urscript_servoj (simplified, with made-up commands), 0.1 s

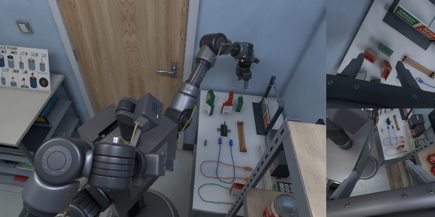R joints 153 31 -70 100 -70 71 -95, 236 -83 632, -9 54 -83, 84 49 23, 110. L joints 17 127 -75 77 -30 40 -54, 126 856 215, 12 13 -98, 76 -64 0, 74. Torso joints 750. Base. Camera 446 -288 1160, -43 52 -74, 76 64 0
right: servoj([2.6674, 0.5495, -1.2204, 1.7403, -1.2173, 1.2455, -1.6611])
right: rq_move(0)
left: servoj([0.2901, 2.2175, -1.3101, 1.3521, -0.5277, 0.6984, -0.9510])
left: rq_move(83)
set_torso([0.750])
set_base([0.000, 0.000, 0.0000])

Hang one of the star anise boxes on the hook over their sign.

left: servoj([0.2511, 2.1740, -1.3765, 1.3042, -0.4735, 0.7667, -1.1005])
set_base([0.000, 0.000, 0.0002])
